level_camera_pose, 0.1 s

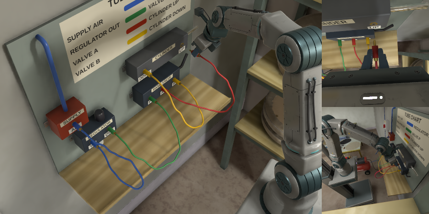R 127 887 1054, -33 89 31, 69 0 73, 14. Base. Camera 1179, -1 75 66, 100 1 0
R532722513467589531569500573014 B500500500

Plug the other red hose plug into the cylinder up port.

R528722517467589532569500572000
